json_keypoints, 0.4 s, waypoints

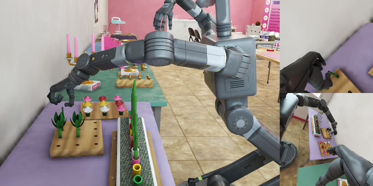R 291 -330 396, 0 0 -100, 50 86 0, 96, tips 15 -12 123, 21 106 124, 4 106 125, -13 107 122, -28 104 102. L 729 200 108, 11 -1 -99, -99 7 -11, 15, tips 17 -26 106, 17 -68 108, 6 -44 74, -10 -40 66, -22 -39 59. Base. Camera 385 1259 501, 2 -96 -29, -100 -3 3
{"right": {"points": [290.8, -329.9, 516.5, 261.6, -380.0, 396.5, 320.0, -279.8, 396.5], "thumb": [14.9, -12.0, 123.1], "index": [21.1, 105.6, 124.2], "middle": [4.0, 106.3, 125.3], "ring": [-12.5, 106.7, 121.6], "little": [-28.2, 104.3, 102.2]}, "left": {"points": [716.5, 200.7, 227.3, 711.8, 201.1, 106.1, 746.5, 198.5, 109.8], "thumb": [17.3, -25.8, 106.1], "index": [17.1, -67.9, 107.7], "middle": [6.0, -43.7, 73.9], "ring": [-10.2, -40.3, 65.8], "little": [-21.6, -39.4, 59.2]}, "base": [0.0, 0.0, 0.000]}

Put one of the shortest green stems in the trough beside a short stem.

{"right": {"points": [291.3, -328.8, 516.4, 261.9, -379.3, 396.6, 320.4, -279.1, 396.3]}, "left": {"points": [713.1, 200.9, 203.3, 712.4, 201.0, 82.6, 738.8, 199.0, 85.4], "thumb": [17.3, -30.0, 106.1], "index": [18.5, -59.6, 107.9], "middle": [5.8, -43.8, 73.7], "ring": [-10.3, -41.0, 64.9], "little": [-21.4, -39.4, 59.2]}, "base": [0.0, 0.6, 0.000]}
